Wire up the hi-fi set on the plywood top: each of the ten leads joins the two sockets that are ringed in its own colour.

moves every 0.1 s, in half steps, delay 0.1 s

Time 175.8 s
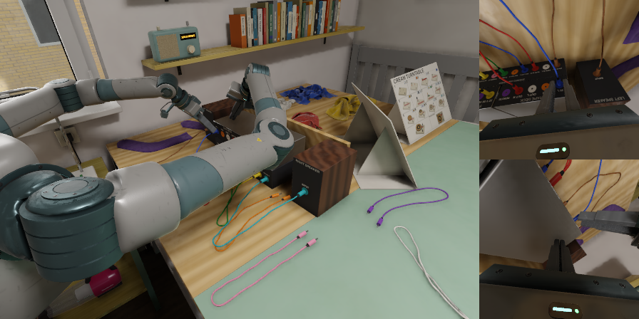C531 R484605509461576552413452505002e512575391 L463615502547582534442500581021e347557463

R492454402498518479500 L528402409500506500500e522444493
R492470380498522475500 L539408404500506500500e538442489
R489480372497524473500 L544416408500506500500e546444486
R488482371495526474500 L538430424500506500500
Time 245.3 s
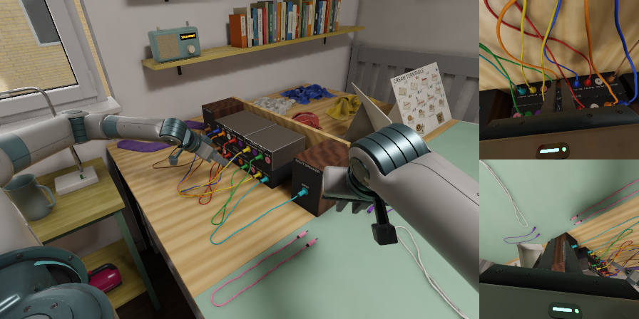C531 R552599358513582555403500523021e561558239 L479633460553574540440500580010e359578443

L515528548e521506498
L518514534
L515506519
L508502509
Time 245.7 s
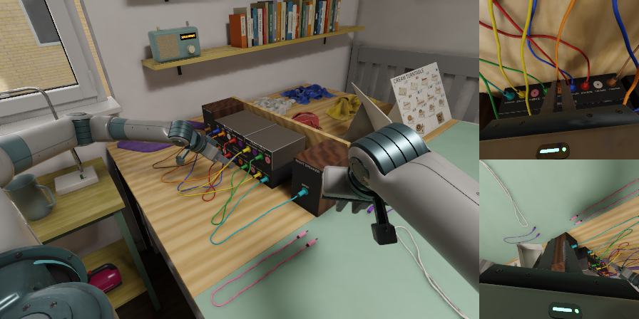C531 R552599358513582555403500523021e561558239 L482638467553575540440500580010e361580443

hold
hold
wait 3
L506496501498498504500
L511496502496498505500
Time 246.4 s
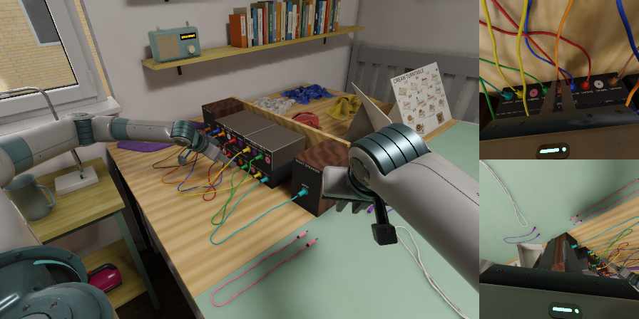C531 R552599358513582555403500523021e561558239 L483639468553574540440500580010e362580443

L517494503496498505500
L513496506498500504500
L512498507
L511498509
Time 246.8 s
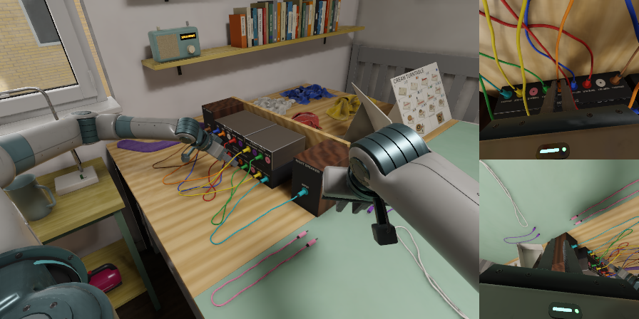C531 R552599358513582555403500523021e561558239 L486638469551577539439500579010e366579443

hold
hold
hold
hold
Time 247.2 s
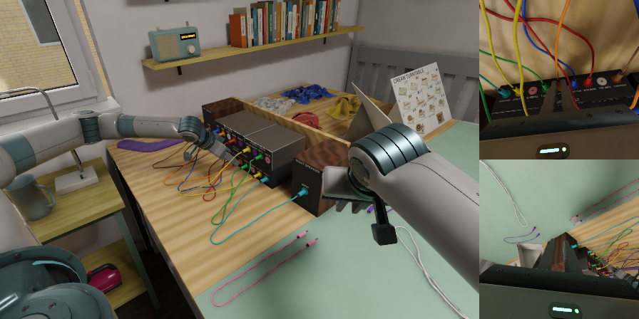C531 R552599358513582555403500523021e561558239 L487638470550577539439500579010e368579443

L507498507
L512498511
L517498515
L521498517
hold
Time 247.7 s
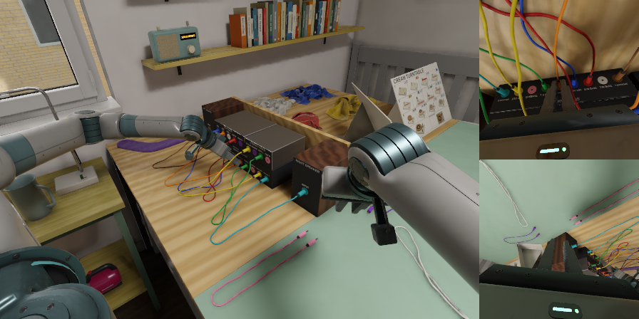C531 R552599358513582555403500523021e561558239 L488638471550578538439500579010e370579443

L512496511
L502496503
L493496497
L492496496
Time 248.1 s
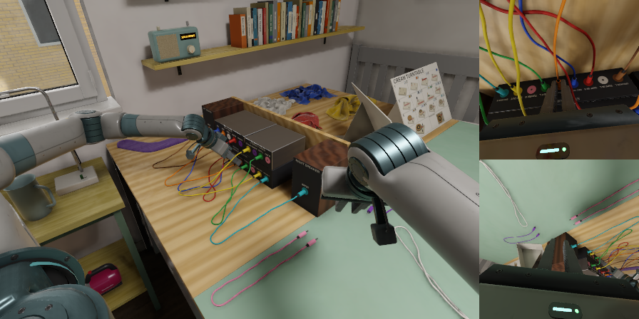C531 R552599358513582555403500523021e561558239 L489638471549578538439500579010e371578442

hold
hold
hold
hold
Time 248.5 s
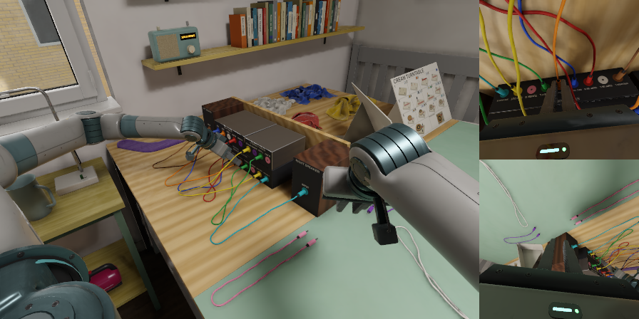C531 R552599358513582555403500523021e561558239 L489638471550577539439500579010e369579443

hold
L496498498
hold
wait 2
L496498498500500500510
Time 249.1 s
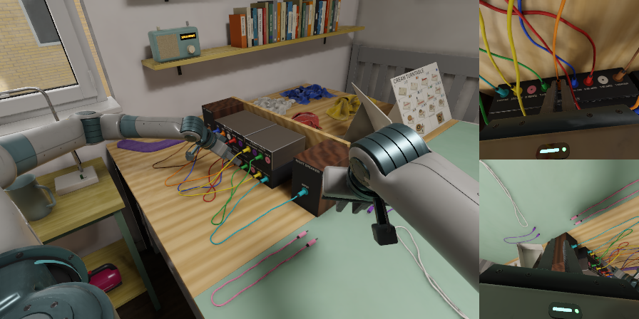C531 R552599358513582555403500523021e561558239 L489638471551577539439500579010e369579443

hold
hold
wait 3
R497492495 L493492497
R494478487 L483478489
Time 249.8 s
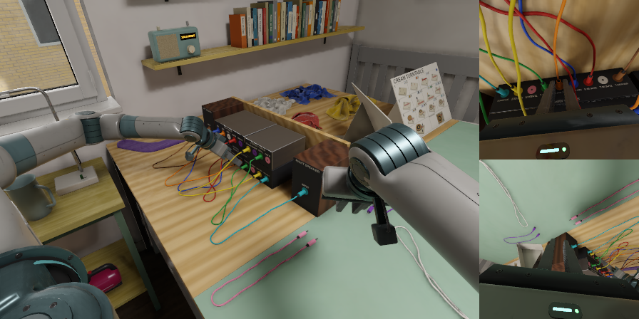C531 R552599358513582555403500523021e561558239 L489638471551577539439500579020e369579442

R490462485501500502485 L471458478
R480444499503500505500 L455432465
R472442531505500511500 L444414456
R466460575508498516500 L435402450e448444508
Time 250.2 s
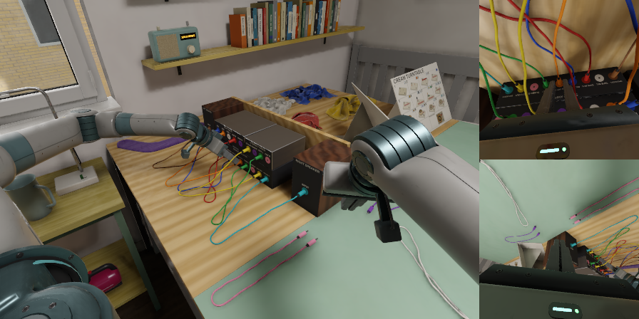C531 R551594356512582556403499523002e561557237 L485633468551577539439500579020e365577443

R465482610511496519500 L441404441498500501500
R466494629511496519500 L464414421
R466498633512498521500 L494436401497502502500
R466498633512498521500e513512614 L525462387
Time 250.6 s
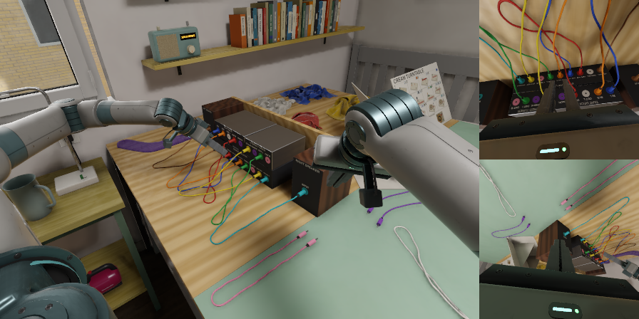C531 R546590372503580560403488522002e564557251 L476617459551577539439500579020e357568444

R467498630512498521500e506512609 L548484381498504504500
R467498630513496520500e504510610 L562496377498504504500
R467498630513496520500 L565498377498504504500
R466498633513498520500 L565498377497504502500
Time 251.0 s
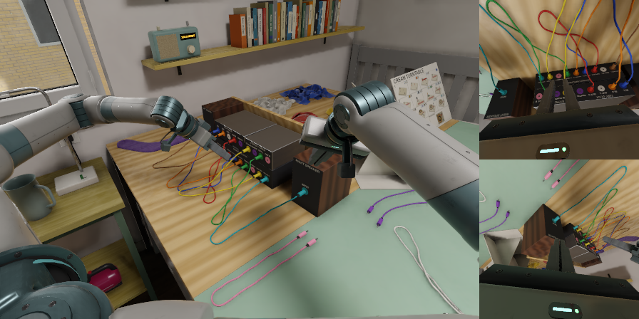C531 R540590394492576565405474519002e566559271 L482613439550578538440500580020e369565444

R466496633513498520500 L565498377497504502500e619494476
R465496632513498520500 L565498377e619496469
R465496632513498520500 L564498380499504503500e620498463
R468494632513498520500 L564496380499504503500e618502457
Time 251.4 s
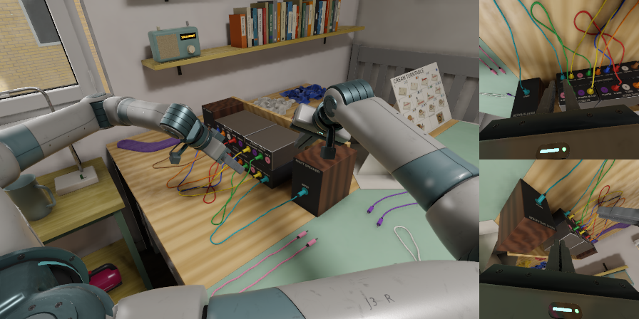C531 R535590417482570569409462515002e565563289 L493613419549579535442500581020e389565441

R467498630513498520500 L563500378498504504500e618504450
R467502630512498518500 L563500378497504502500e613498446
R465514624511498517500 L564498380497504502500
R465536610 L563498378498504501500
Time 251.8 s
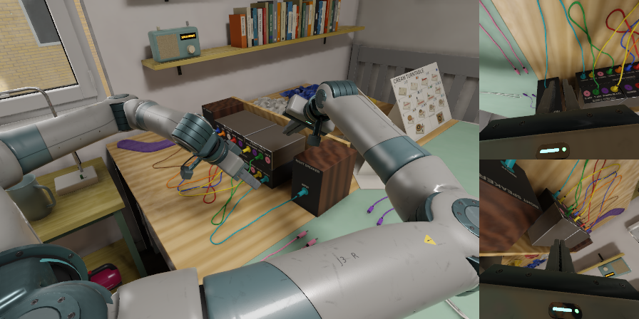C531 R531589436474563573413451511002e560566307 L503613401549580534443499582020e409564432

R468554589 L565504385498504501500
R475560560 L571520397498504501500
R483556536 L573544425e575526436
R489544517 L573572468e547542454
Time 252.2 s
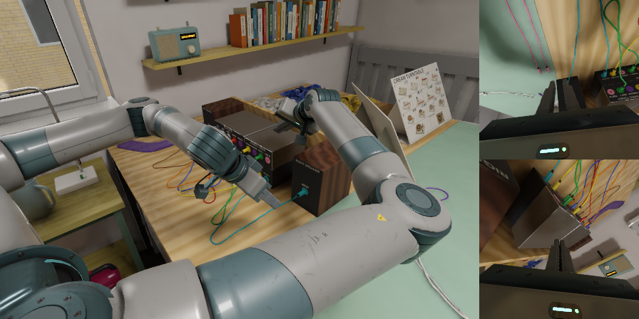C531 R525597456469559575416446508002e553572322 L516614379548582532445500584020e427565420

R497534507 L565588507e523550473
R497526502 L555590528
R496522501 L543576532
R494520499 L528554524
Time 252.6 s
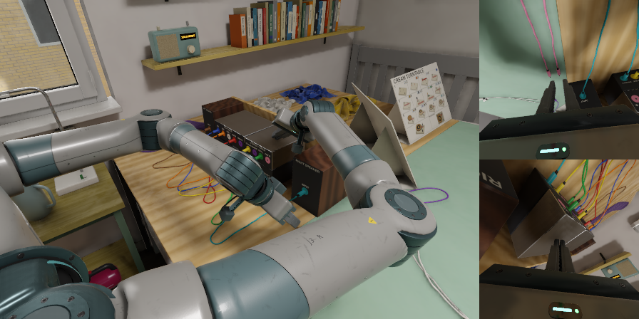C531 R524604458469559575416446508002e551576323 L528627376548582532445499584020e434572413

R494528499 L518534517
R494536499 L508520509
R494540499
L501502504
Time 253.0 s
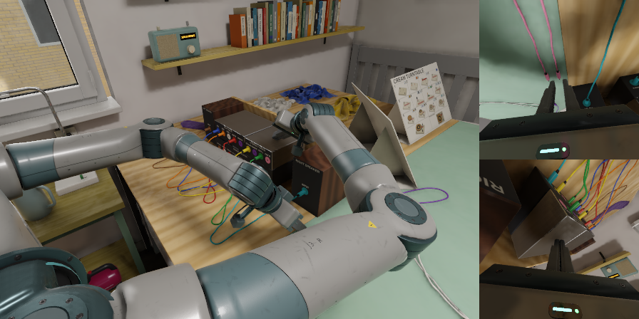C531 R525604458470557577416446507000e551578322 L532635379548582531446500584020e434577412

hold
hold
hold
hold
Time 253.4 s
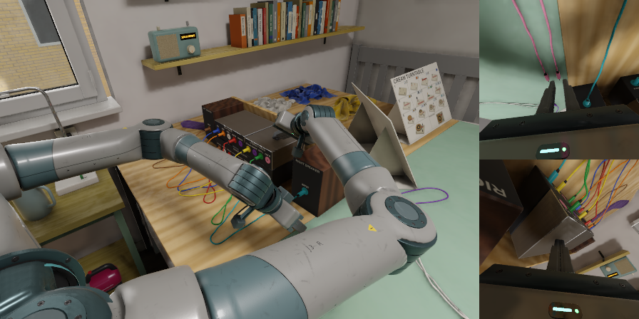C531 R525604458470556577416445506000e551578322 L532635379548582531446500584020e434578412

hold
hold
L499498503
L501498504
hold
hold
R493540500
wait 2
L503516505500498500500
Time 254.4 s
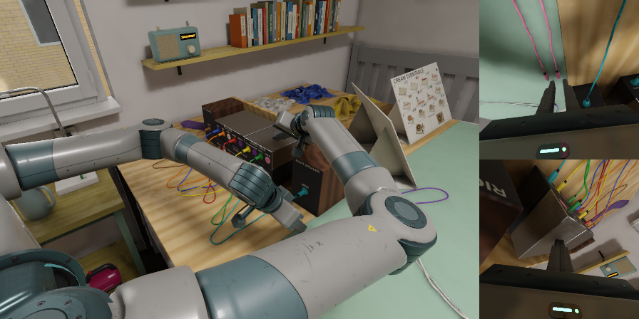C531 R525604458470556577416445506000e551578322 L533635380548582531446500584020e434577412

L509534506500496500500
L512550507
L510552508e504526488
L506540508
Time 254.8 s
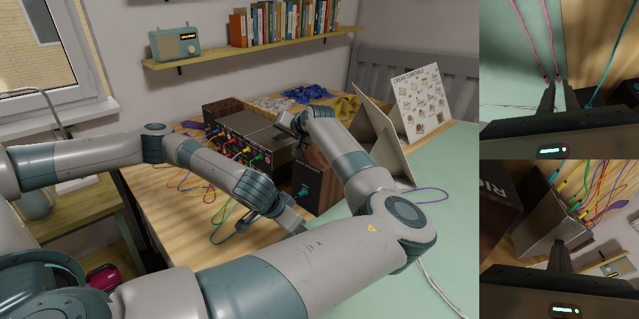C531 R525604458470556577416445506000e551578322 L534640380548582532445500583020e435580411

L503526508
hold
L499506503
hold
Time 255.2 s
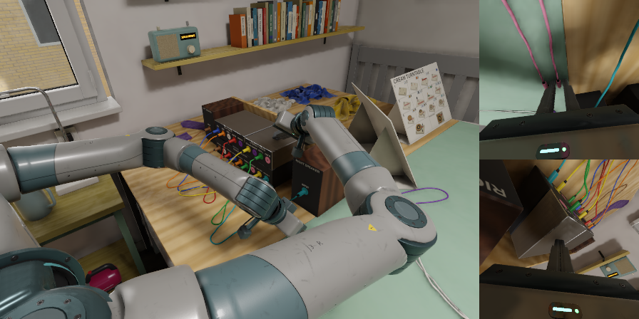C531 R525604458470556577416445506000e551578322 L535645381548582532444500583020e435583410

L499500503500500500480
hold
hold
hold
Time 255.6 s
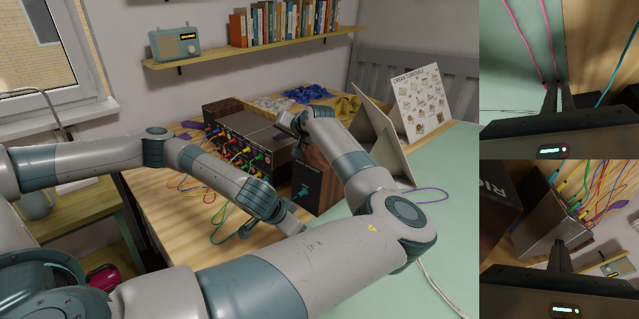C531 R525604458470556577416445506000e551578322 L535645381548582532444499583010e435583410

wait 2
R493524500 L489484495
R494506499 L479466487
R496474491e503470505 L462436475
R499448484e509456499 L447414471
R498446487e506466501 L436398483
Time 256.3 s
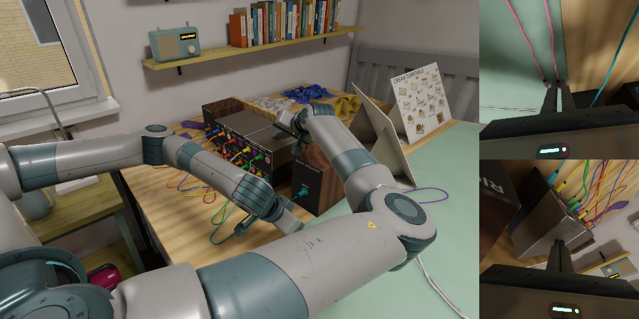C531 R524604458470558576416446508002e551577323 L533641380548582532444500583010e434581411

R496466493e499486506 L431398508500498500500
R492508506e492506513 L436422555
R492532513e488520515 L445452597498496501500
R495540511e491522511 L452474626
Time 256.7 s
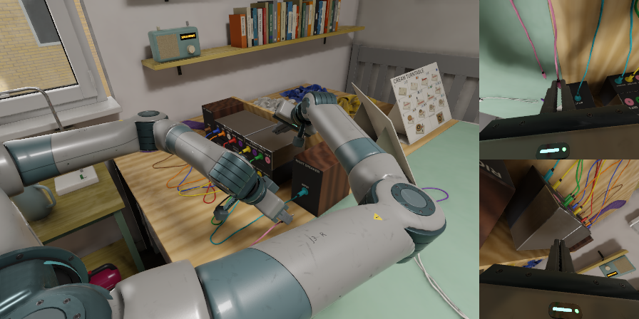C531 R524598456470558575416446508002e552573322 L522625380548581532444500583010e429572418

R496534505 L455480634500496500500
R497524499 L455480634500494500500e411486557
R495520496 L456480633e410486553
R496520498 L456480633501494502500e416482547
